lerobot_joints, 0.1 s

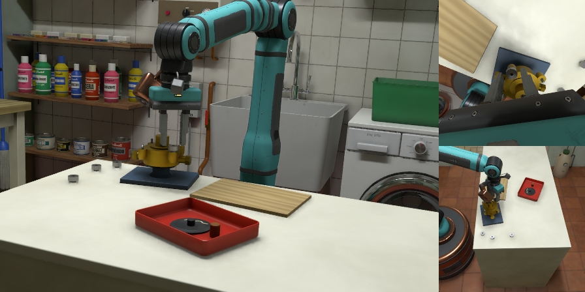R joints -4 -10 113 0 77 131, 548 38 110, 0 0 -100, 80 -59 0, 35. Camera 1495 763 351, -83 -52 -21, -54 84 6
{"j1.pos": -4.5, "j2.pos": -9.9, "j3.pos": 112.8, "j4.pos": -0.1, "j5.pos": 77.0, "j6.pos": 131.0, "grip.pos": 31}

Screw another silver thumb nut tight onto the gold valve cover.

{"j1.pos": -3.7, "j2.pos": -10.4, "j3.pos": 109.6, "j4.pos": -0.1, "j5.pos": 80.9, "j6.pos": 119.2, "grip.pos": 31}
